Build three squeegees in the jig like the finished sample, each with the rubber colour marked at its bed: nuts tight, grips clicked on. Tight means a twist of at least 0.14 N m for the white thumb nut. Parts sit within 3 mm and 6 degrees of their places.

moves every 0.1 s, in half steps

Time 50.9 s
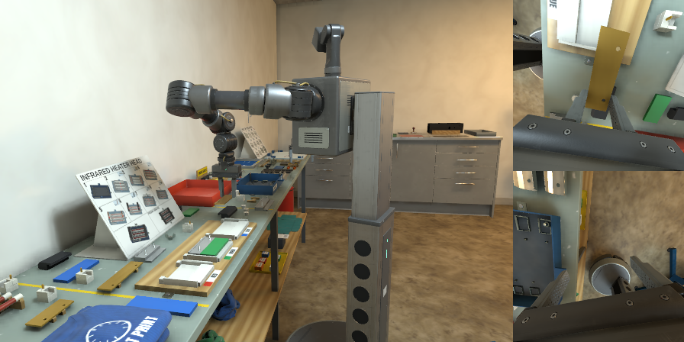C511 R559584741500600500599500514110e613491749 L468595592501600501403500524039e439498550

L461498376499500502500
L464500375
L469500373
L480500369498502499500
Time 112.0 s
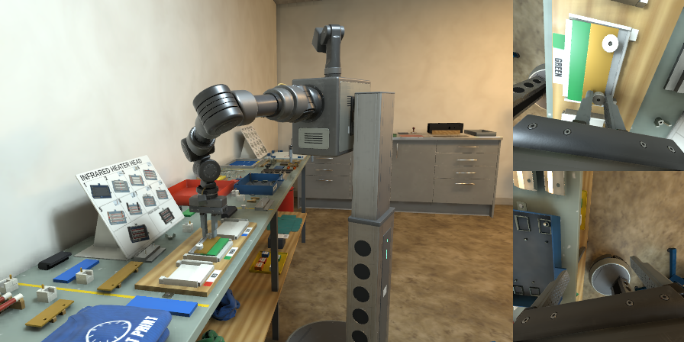C511 R559584741500600500599500514110e613491749 L462607519500600500406500535021e479506469

L500500500500610500500
L500498500500608500500
L500498500500608500500
L500498500500610500500
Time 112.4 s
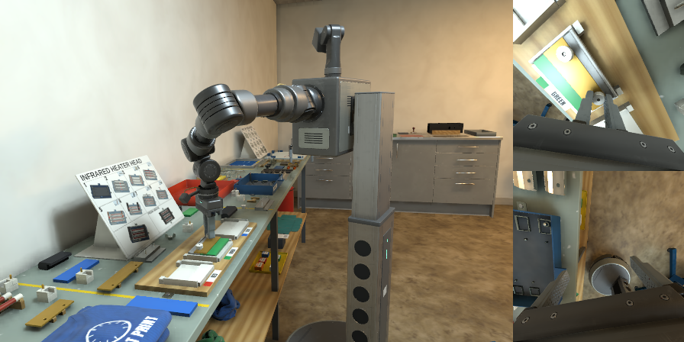C511 R559584741500600500599500514110e613491749 L462607519500600500458500591021e479506469

L500500500500610500500
L500498500500610500500
L500498500500608500500
L500498500500608500500
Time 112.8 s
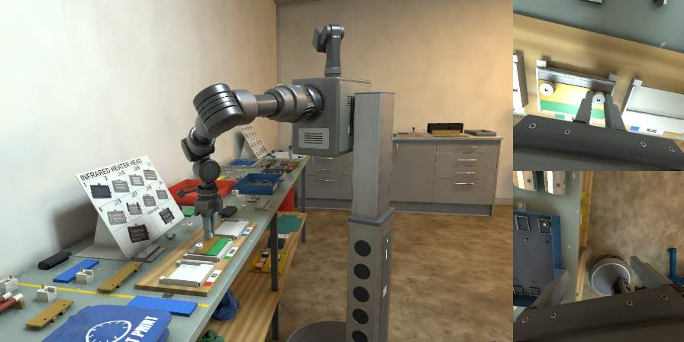C511 R559584741500600500599500514110e613491749 L461607519500600500533500594021e479506469

L500498500500610500500
L500498500500610500500
L500498500500608500500
L502498501500608500500
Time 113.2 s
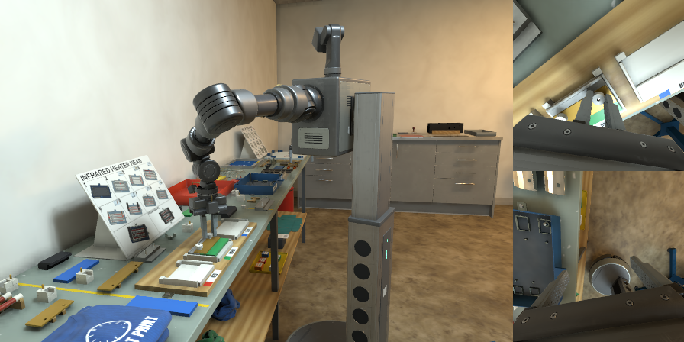C511 R559584741500600500599500514110e613491749 L461607519500600500590500543021e479506469

L502498501500608500500
L502498501500608500500
L500498500500608500500
L500498500500608500500
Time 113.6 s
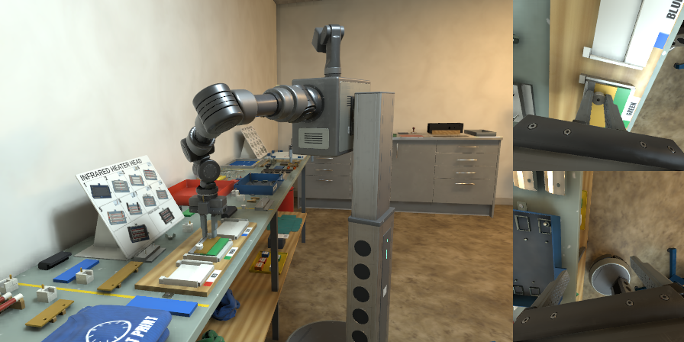C511 R559584741500600500599500514110e613491749 L462607518500600500595500468021e479506469

L500498500500594500500
L500498500500570500515
L502498501500520500508
L502498501500468500500
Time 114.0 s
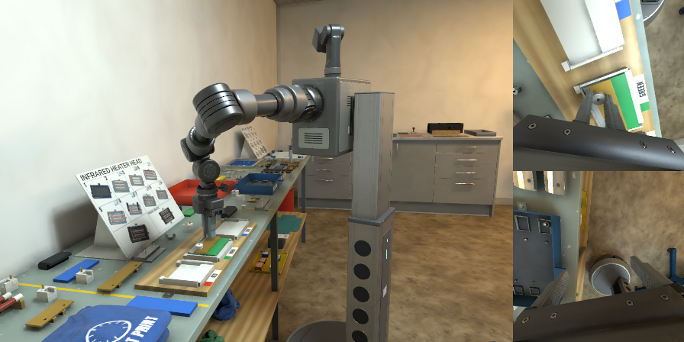C511 R559584741500600500599500514110e613491749 L461607519500600501570500429025e479506469

Re499500502 L500498500500426500500e504506497
L500500500500402500500
L499500502500390500500
L501502498498386499500
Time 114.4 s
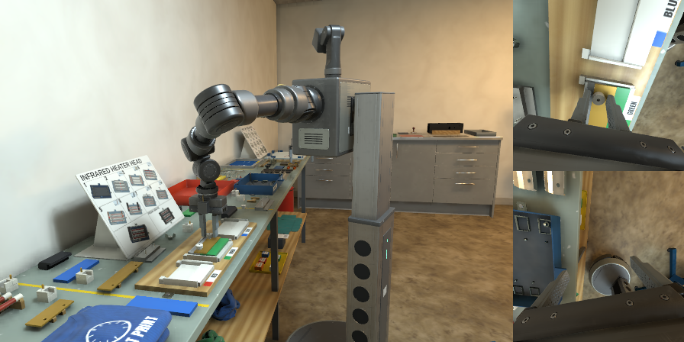C511 R559584741500600500599500514110e613491749 L462607519500600501599500484029e479506469

L500500500500388500500
L500500500500388500500
L501500498500388500500
L500500500500386500500
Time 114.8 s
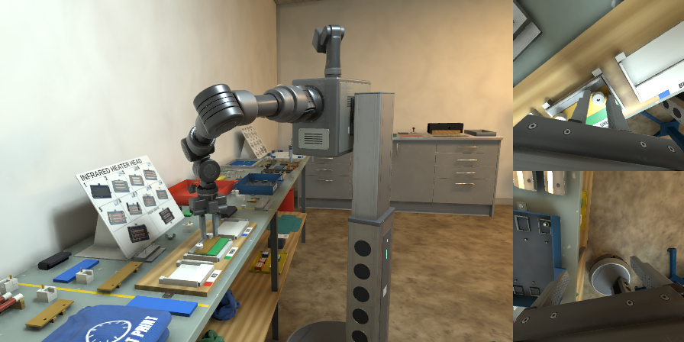C511 R559584741500600500599500514110e613491749 L462607519500600500580500560029e479506469

L500500500499388502500
L500500500500388500500
L500500500500388500500
L500498500500388500500
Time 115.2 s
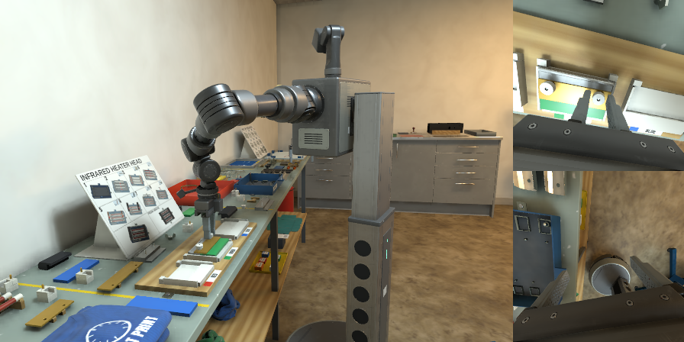C511 R559584741500600500599500514110e613491749 L461607519500600500513500599029e479506469

L500500500500388500500
L500500500500388500500
L500500500500388500500
L500500500500388500500
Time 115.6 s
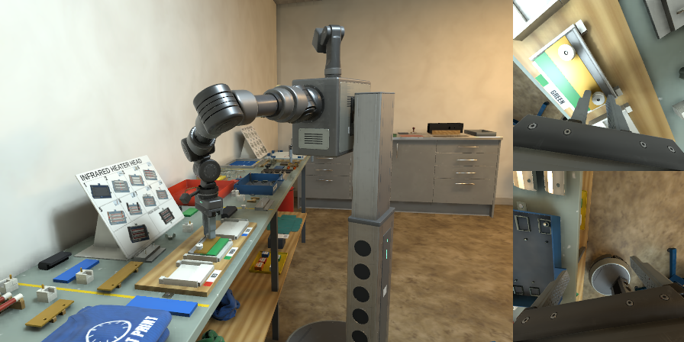C511 R559584741500600500599500514110e613491749 L461607519500600500438500578029e479506469

L500500500500386500500
L500500500500386500500
L500498500500390500500
L502500501500388500500
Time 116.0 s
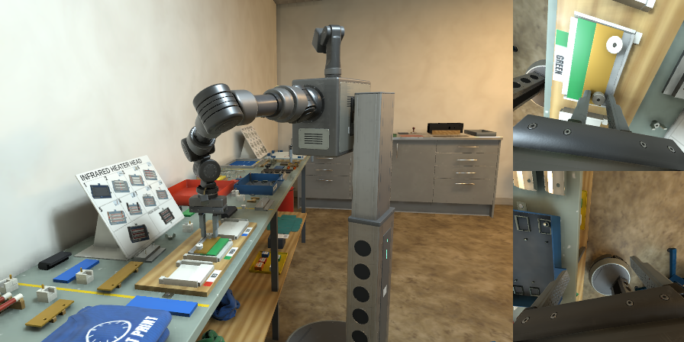C511 R559584741500600500599500514110e613491749 L461607519500600500400500509029e479506469

L502500501501388498500
L500500500501388498500
L498500499500388500500
L500500500500388500500
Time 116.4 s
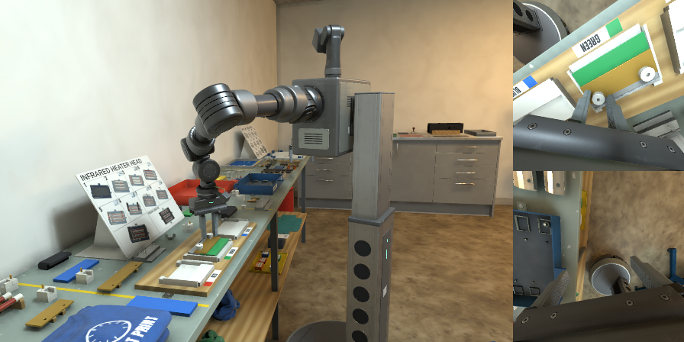C511 R559584741500600500599500514110e613491749 L461607519500600500424500435029e479506469

L502500501500386500500
L500500500500394500486
L500500500500424500500
L500498500500458500500
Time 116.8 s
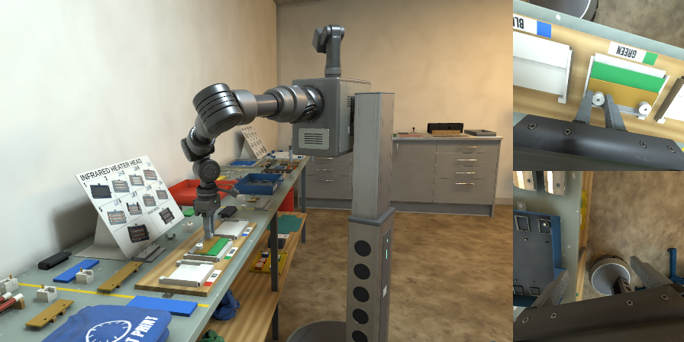C511 R559584741500600500599500514110e613491749 L462607519500600500484500401021e479506469

hold
L500500500500496500500
L500500500500500500493
L500498500500500500504
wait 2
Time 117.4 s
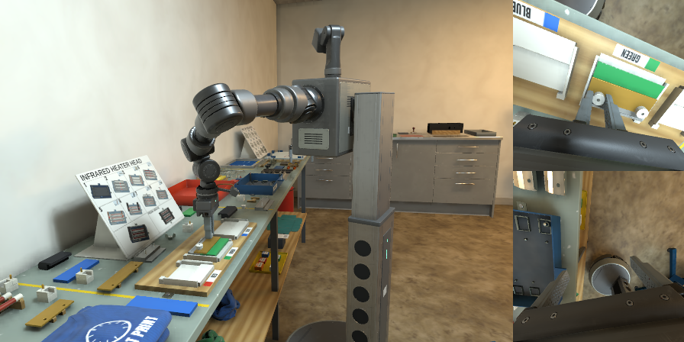C511 R559584741500600500599500514110e613491749 L462607519500600500491500400021e479506469

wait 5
L502498501
hold
hold
L500498500500524500500
L500498500500550500500
L500498500500578500500
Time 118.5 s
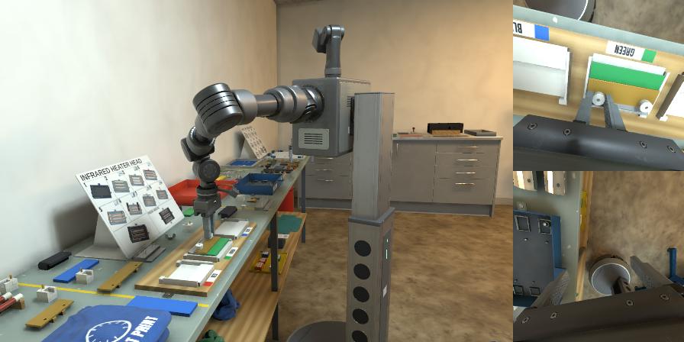C511 R559584741500600500599500514110e613491749 L462607519500600500469500405021e479506469

L502498501500596500500
L502498501500606500500
L500498500500610500500
L500498500500608500500
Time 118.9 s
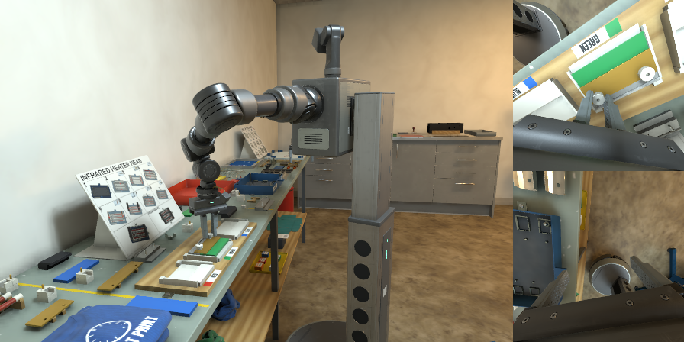C511 R559584741500600500599500514110e613491749 L462607518500600500412500452021e479506469

L500498500500608500500
L502498501500608500500
L502498501500610500500
L502498501500610500500
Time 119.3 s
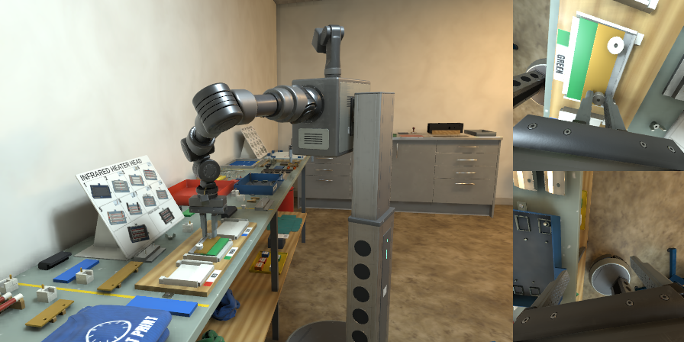C511 R559584741500600500599500514110e613491749 L462607518500600500404500527021e479505469

L500498500500610500500
L500498500500608500500
L500498500500610500500
L500500500499608502500
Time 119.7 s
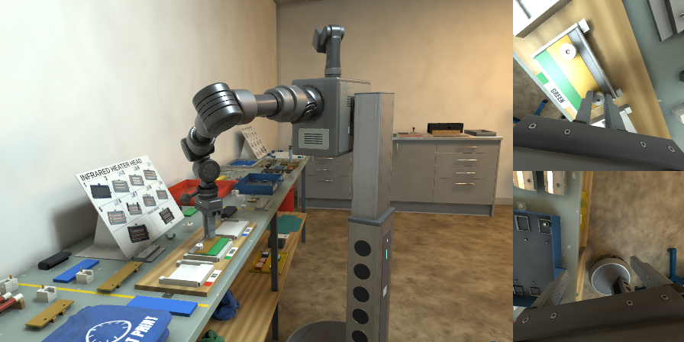C511 R559584741500600500599500514110e613491749 L462607518500600500451500587021e479505469

L500500500499608502500
L502498501500610500500
L502498501500608500500
L500498500500608500500
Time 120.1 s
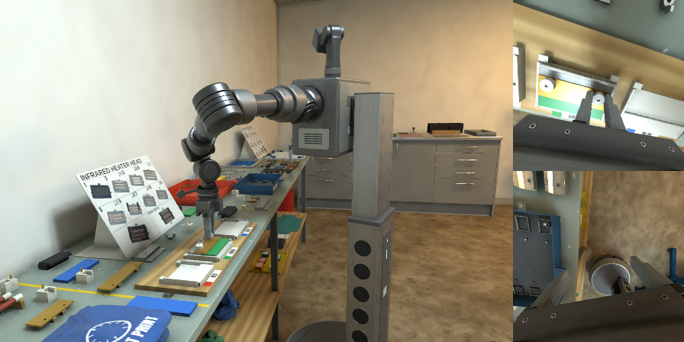C511 R559584741500600500599500514110e613491749 L462607519500600500525500597021e479505469

L500498500500608500500
L500498500500610500500
L502498501500608500500
L500498500500608500500
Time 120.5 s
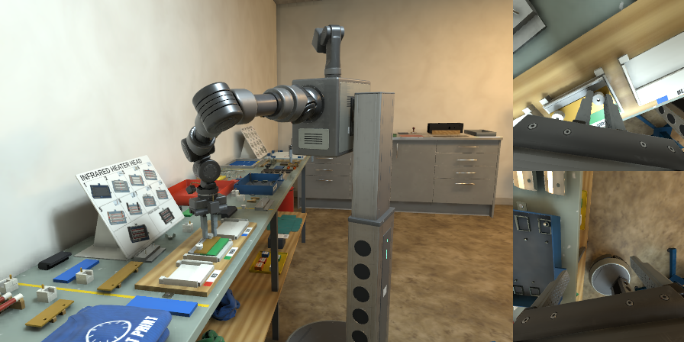C511 R559584741500600500599500514110e613491749 L462607519500600500586500551021e479505469

L500498500500608500500
L500498500500610500500
L502500501500610500500
L500500500500608500500
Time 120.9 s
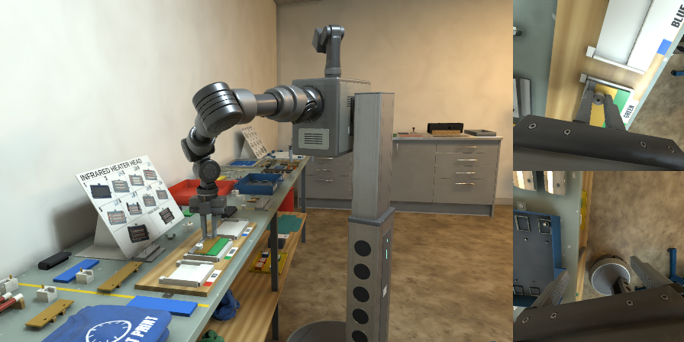C511 R559584741500600500599500514110e613491749 L462607519500600500597500476021e479505470

L500498500500604500500
L500498500500592500500
L500498500500570500514
L500500500500520500508
